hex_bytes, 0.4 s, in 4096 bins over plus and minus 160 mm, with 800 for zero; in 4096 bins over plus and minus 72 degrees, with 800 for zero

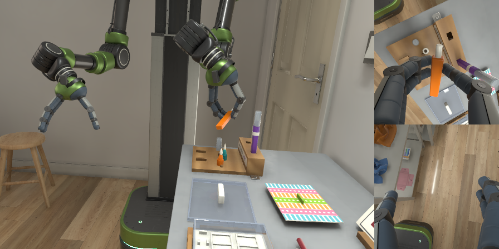R -329 256 814, 14 83 -54, -98 3 -20, 126, tips 0 -75 146, 12 74 147, -12 74 147. L 128 191 799, 26 96 4, 83 -21 -52, 12, tips 0 15 145, 12 -14 147, -12 -14 147. Base. Camera 330, 2 28 96, 100 -6 0

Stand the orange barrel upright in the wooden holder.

8008008008008008000008008008008008008008008008008828527F6694A55A4DFF5800800800800800800800800800800800800
